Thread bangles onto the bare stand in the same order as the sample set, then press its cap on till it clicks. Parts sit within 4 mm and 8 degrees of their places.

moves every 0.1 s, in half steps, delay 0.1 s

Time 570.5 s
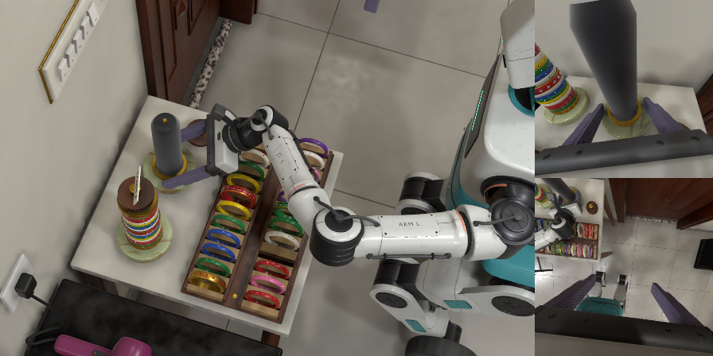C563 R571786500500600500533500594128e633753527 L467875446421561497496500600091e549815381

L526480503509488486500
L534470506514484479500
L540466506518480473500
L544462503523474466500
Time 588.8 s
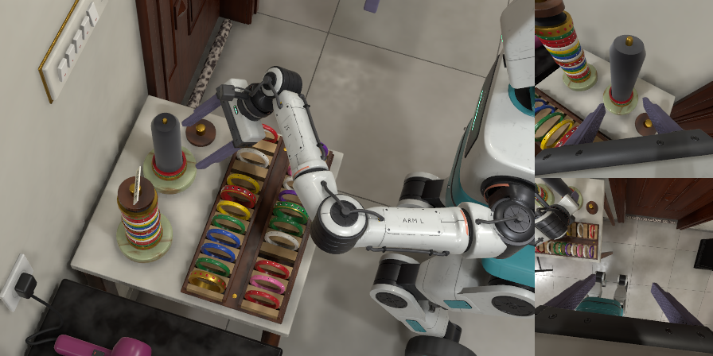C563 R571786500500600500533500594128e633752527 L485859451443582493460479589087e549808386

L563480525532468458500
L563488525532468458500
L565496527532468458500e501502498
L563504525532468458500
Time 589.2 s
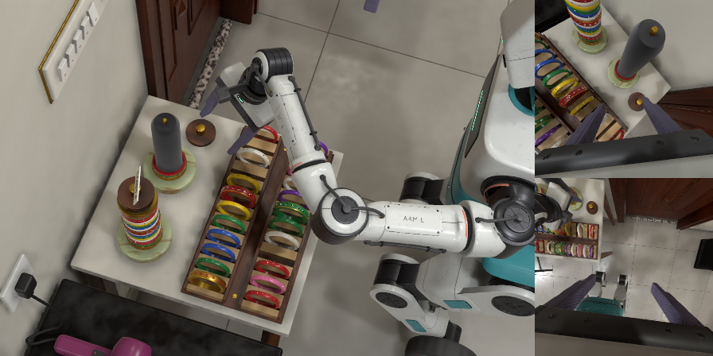C563 R571786500500600500533500594128e633752526 L499855457472596505433476570087e549807387

L561508524532468458500
L558516521532468458500
L554520522531470460500
L543520517527474465500
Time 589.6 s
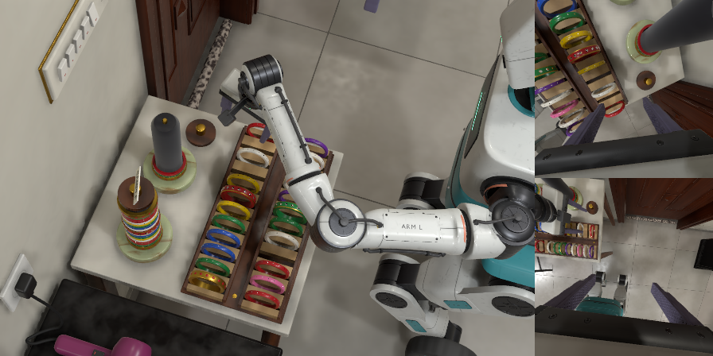C563 R571786500500600500533500594128e633753526 L512857462498597525412486546087e549814381

L532518512523478472500
L521512507516484478500
L511506504509492486500
L506504502505496493500
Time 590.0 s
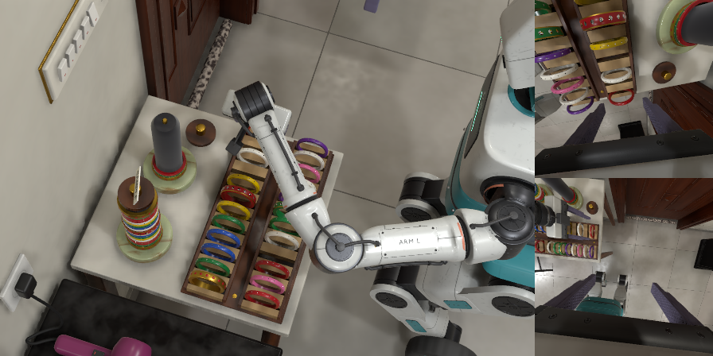C563 R571786500500600500533500594128e633753526 L518861464511591540405498531087e549820376

L502504501503498497500
hold
hold
hold
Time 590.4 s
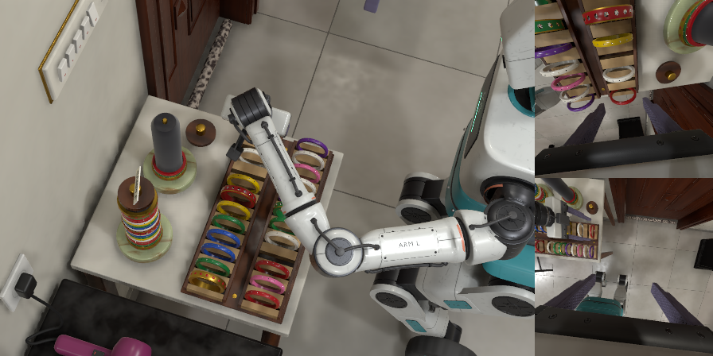C563 R571786500500600500533500594128e633753526 L519861465513590542404500530087e549821376

L500510500
L500524500
L500538500
L500544500
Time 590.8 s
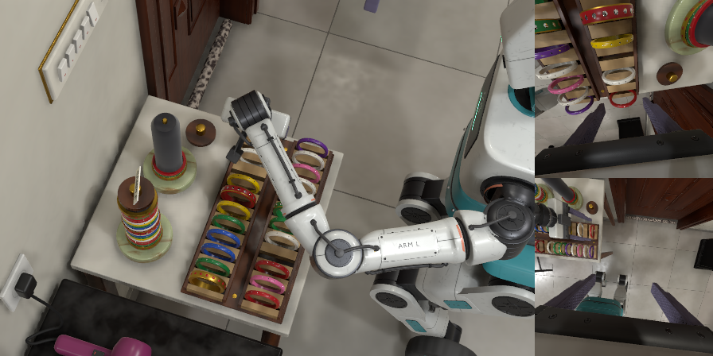C563 R571786500500600500533500594128e633753526 L519866465513590542404500530087e550824375

L500540500
L500532500
L500522500
L500514500500500500474e501500496
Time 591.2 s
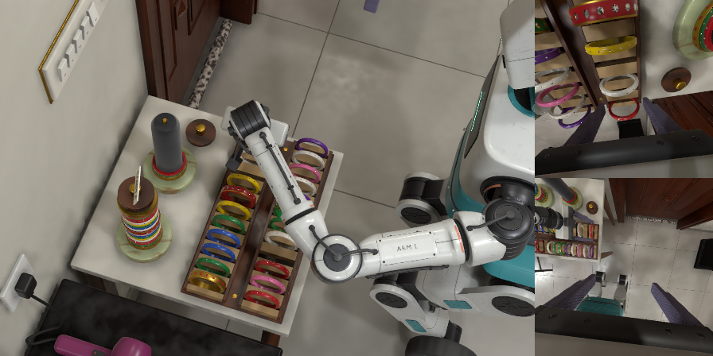C563 R571786500500600500533500594128e633753526 L519873465513590542405500530087e550827375

L500506500
L500500500
hold
hold
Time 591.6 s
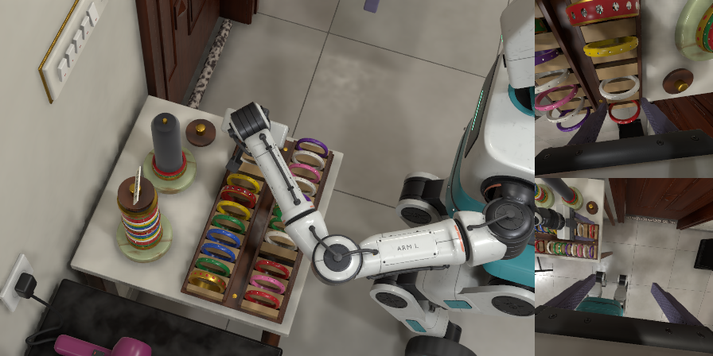C563 R571786500500600500533500594128e633752527 L519874465513590542405500530070e550827374

hold
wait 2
L500482500
L500462500
L496450499493506508500
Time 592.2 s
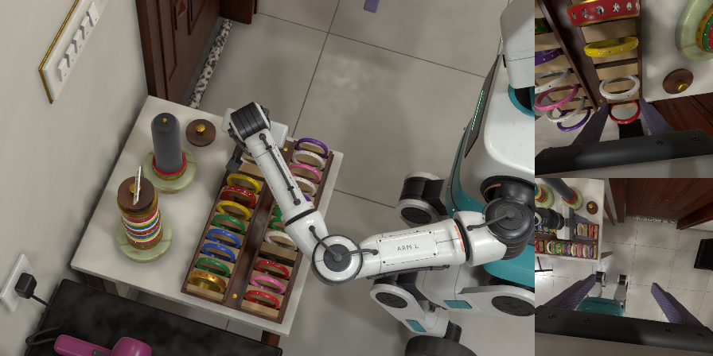C563 R571786500500600500533500594128e633752526 L519871465513590542405500530070e550825374

L491448497485512518500
L483444494478518526500
L478440490474524531500
L472436488473526535500
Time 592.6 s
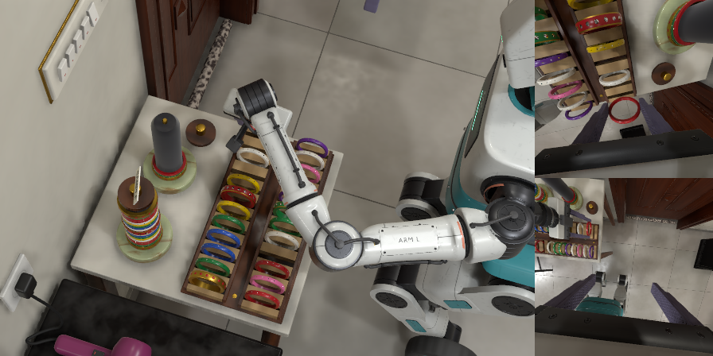C563 R571786500500600500533500594128e633752526 L516859464503595530409490540070e549815381

L466432488471526539500e504432536
L459428485469528540500
L453426483468530542500
L446428478467530544500
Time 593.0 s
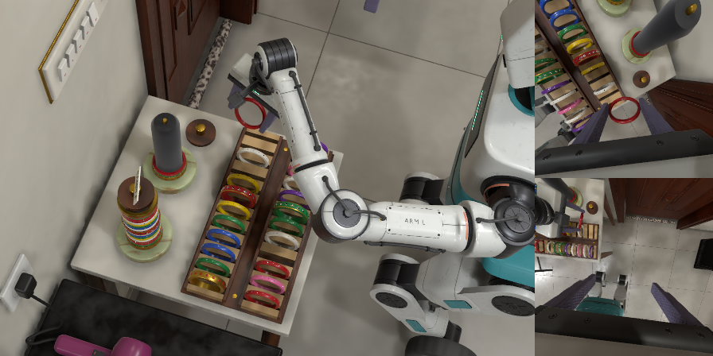C563 R571786500500600500533500594128e633752527 L508844460479597510425478562070e550801389

L439428476467530544500
L433432474467530544500
L427438474467528544500
L423450472467528544500
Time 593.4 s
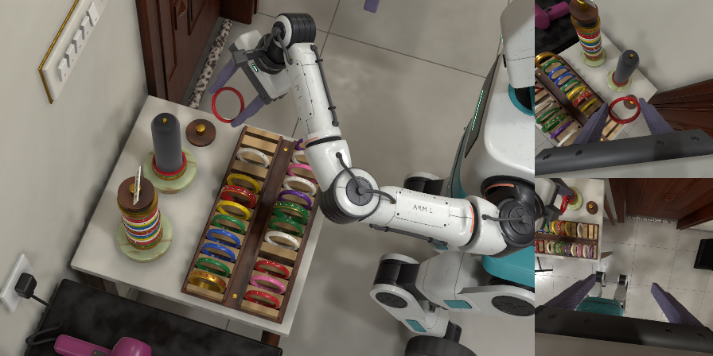C563 R571786500500600500533500594128e633752527 L494829455449586495450475583070e553793391

L421460472467530544500e505486474
L421476472467530544500e503494463
L425490473468530542500
L437508480473528535500
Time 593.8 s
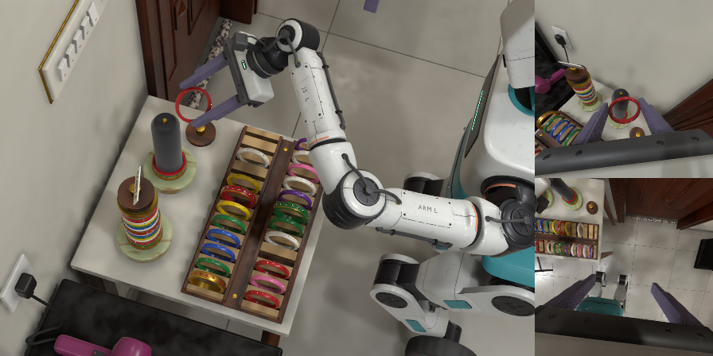C563 R571786500500600500533500594128e633752527 L477822449423563490476486596070e553792384

L454520486479522529500
L471518492486516521500
L484512496491510512500
L492506499494506506500
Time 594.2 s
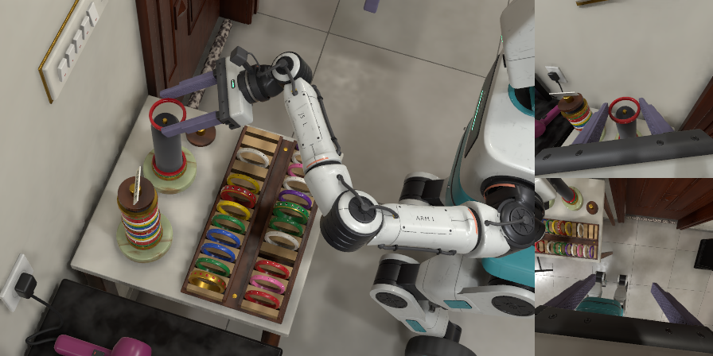C563 R571786500500600500533500594128e633752527 L468825446411546495493498600070e552795378

L498504499
L500502500
L500500500500500500500
L500500500
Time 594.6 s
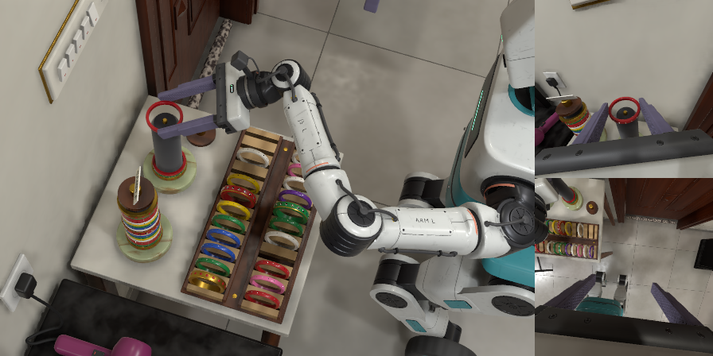C563 R571786500500600500533500594128e633752527 L468826446410544495495500600070e552796378

hold
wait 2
L500514500
L500528500
L500546500
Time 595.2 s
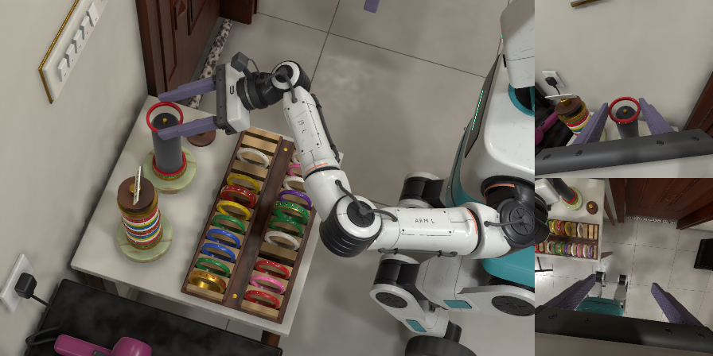C563 R571786500500600500533500594128e633752527 L468829446410544495495500600070e552797378

L500558500
L500570500
L500580500
L500584500
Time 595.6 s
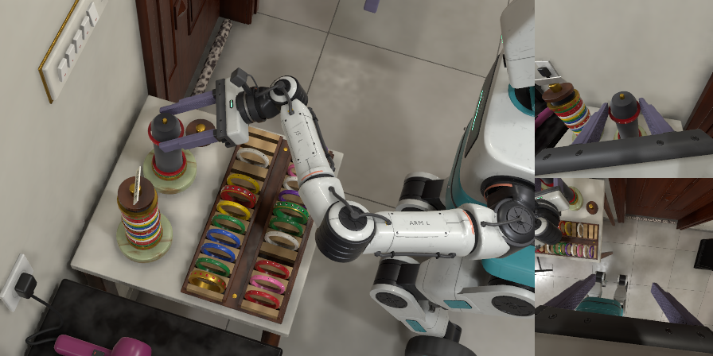C563 R571786500500600500533500594128e633752527 L468843446410544495495500600070e550804378

L500582500
L500576500e495530507
L500568500e497524509
L502556501
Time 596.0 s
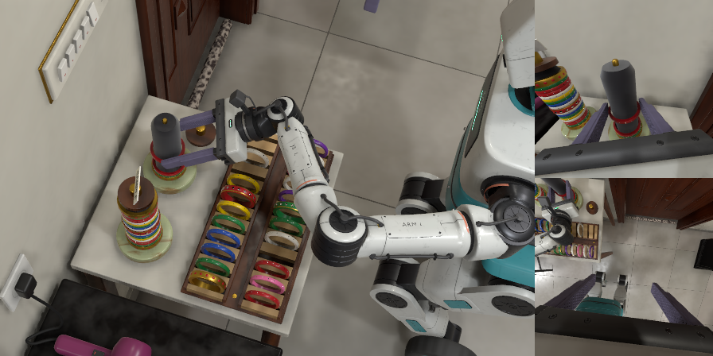C563 R571786500500600500533500594128e633752527 L467860446410544495495500600070e549811379

L502544501
L500530500
L500518500500500500517
L500508500
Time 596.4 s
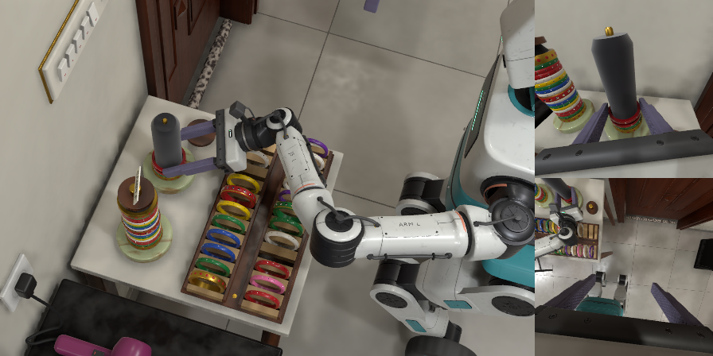C563 R571786500500600500533500594128e633752526 L468867446410544495495500600070e549815380

hold
hold
hold
hold
L513492500505496493500
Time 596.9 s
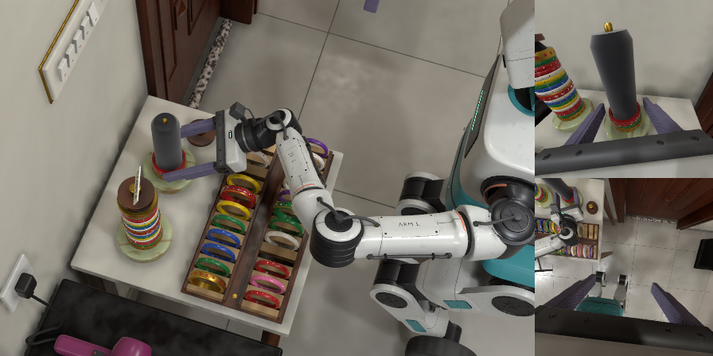C563 R571786500500600500533500594128e633752526 L468867446410544495495500600087e549815380

L526484503509490486500
L536476507514482478500
L542474509519478471500
L544472507525474466500
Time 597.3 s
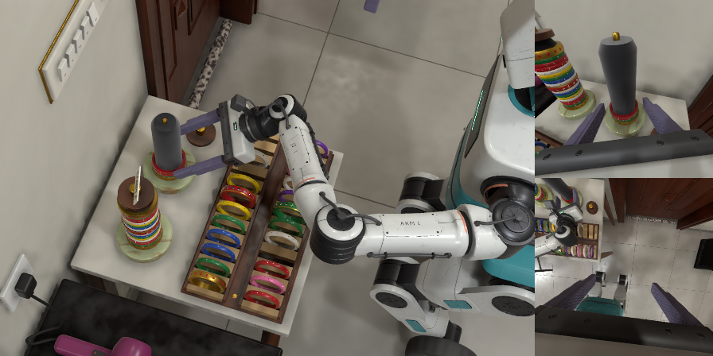C563 R571786500500600500533500594128e633752526 L475863447419558491482491598087e549811382

L545474504528472463500
L548474502531470462500
L551476501531468460500
L552482502531468460500
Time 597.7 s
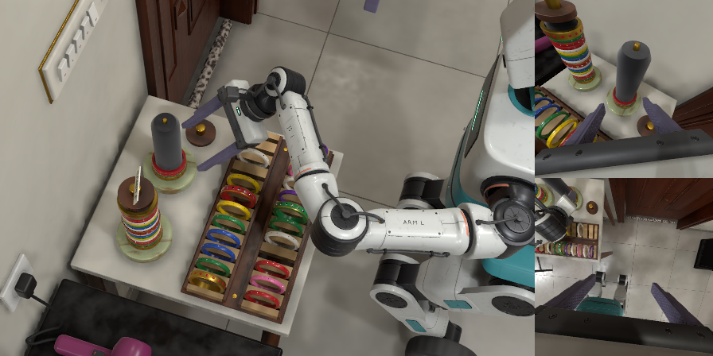C563 R571786500500600500533500594128e633752526 L485857448441580491457478587087e549808383

L555486501532468458500
L558494499532466458500
L558500499532466458500
L558508499532468458500e501510475
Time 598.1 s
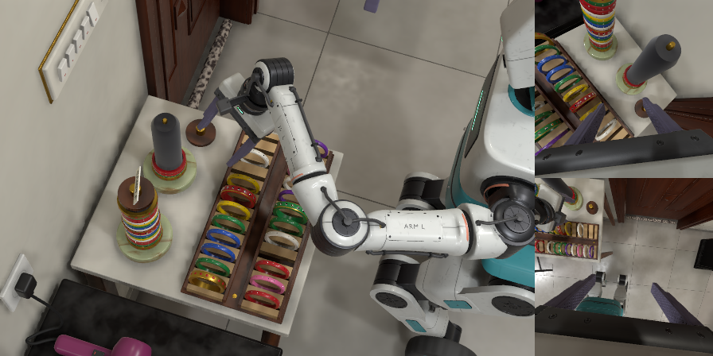C563 R571786500500600500533500594128e633752526 L498855448470595502430477567087e549809381

L555512501532468458500
L551516501532468458500
L546520502532468458500
L537518503528472463500
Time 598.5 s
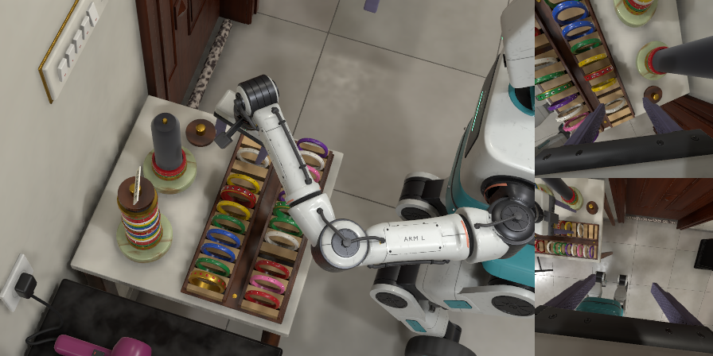C563 R571786500500600500533500594128e633752527 L509859448498598522410488543087e550814373

L529514502521480471500
L518510502516486480500
L510506502511490487500
L504504499
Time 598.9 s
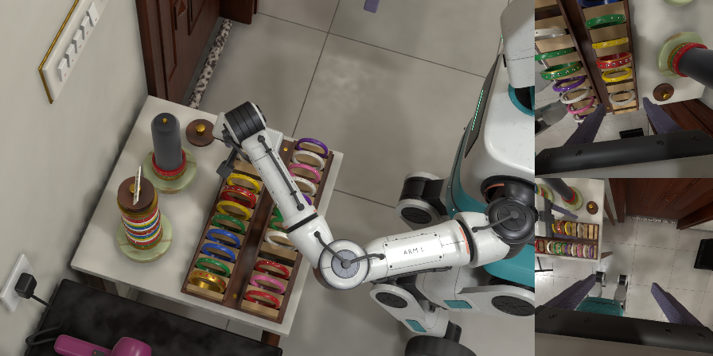C563 R571786500500600500533500594128e633752527 L514861449510593535405499530087e551819368

L502502501501498496500
hold
hold
hold
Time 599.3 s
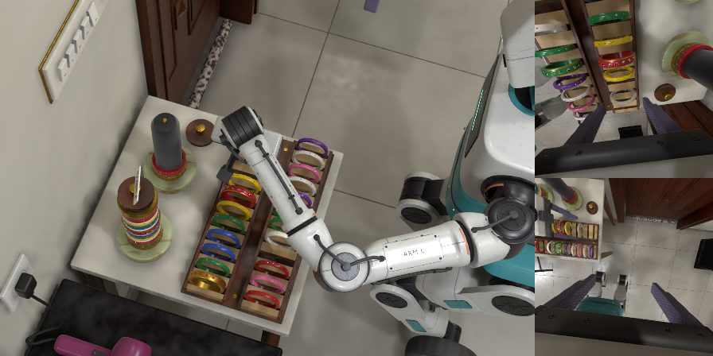C563 R571786500500600500533500594128e633752527 L514861449511593536404500529087e551820368

L500520500
L500540500
L501550498
L500548500
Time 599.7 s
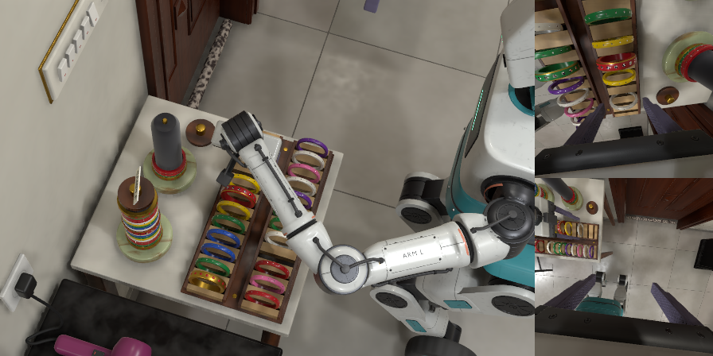C563 R571786500500600500533500594128e633752527 L514868449511593535404500530087e551823367

L500536500
L500522500500500500474
L500510500
hold
